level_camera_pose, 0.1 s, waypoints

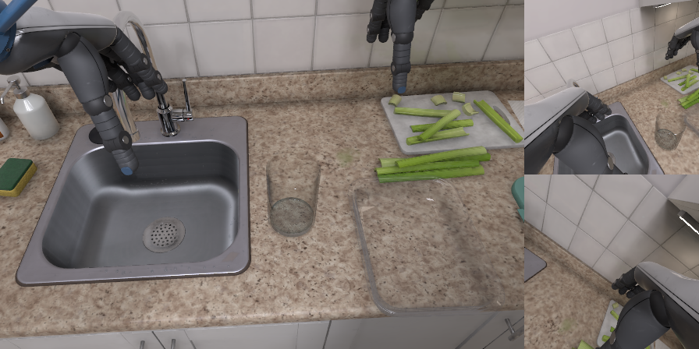R 214 378 616, 0 100 0, -4 0 100, 136, tips 21 -15 175, 30 148 177, 6 149 178, -18 150 173, -40 147 146. L -179 331 402, 34 94 -4, -1 -4 -100, 136, tips 21 15 175, 30 -148 177, 6 -149 178, -18 -150 173, -40 -147 146. Camera 674, -3 75 66, 100 4 0
R553595404500600500496500600136t500500500i500500500m500500500r500500500l500500500 L455583350534594496499496400136t500500500i500500500m500500500r500500500l500500500

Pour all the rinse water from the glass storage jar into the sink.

L463591349550587495500494400136
